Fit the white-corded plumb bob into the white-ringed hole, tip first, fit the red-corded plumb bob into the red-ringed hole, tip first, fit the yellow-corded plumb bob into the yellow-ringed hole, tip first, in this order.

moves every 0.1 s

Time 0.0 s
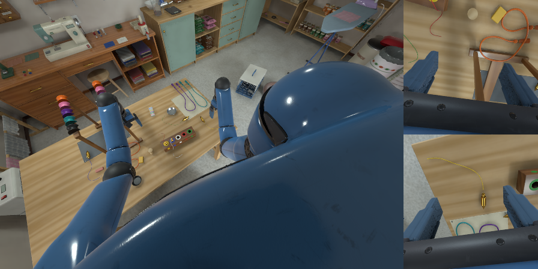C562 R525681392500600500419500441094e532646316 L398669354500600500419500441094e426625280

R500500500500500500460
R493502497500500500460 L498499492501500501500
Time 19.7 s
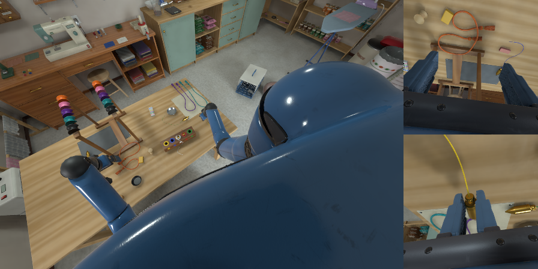C562 R502721411482592535424510436019e528646315 L383667301480594528419500441094e439652230

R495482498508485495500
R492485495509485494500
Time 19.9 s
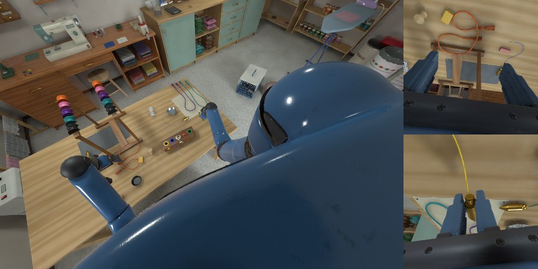C562 R501717411481590539432517428019e529648312 L383667301480594528419500441094e439652230

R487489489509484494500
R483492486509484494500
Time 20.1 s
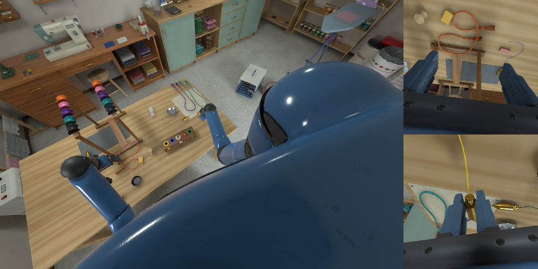C562 R499715408481588542442525422019e529649307 L383667301480594528419500441094e439652230

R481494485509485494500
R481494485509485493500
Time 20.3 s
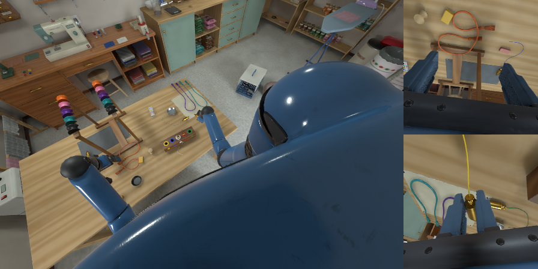C562 R495713405480586546453533418019e529650303 L383667301480594528419500441094e439652230

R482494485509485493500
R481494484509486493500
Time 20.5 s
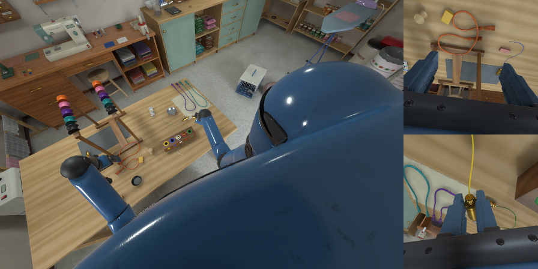C562 R491712402479584550465541416019e529651298 L383667301480594528419500441094e439652230

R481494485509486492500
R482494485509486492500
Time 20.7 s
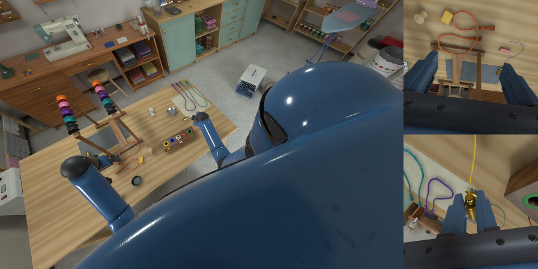C562 R486711399479582553477549416019e530652294 L383667301480594528419500441094e439652230

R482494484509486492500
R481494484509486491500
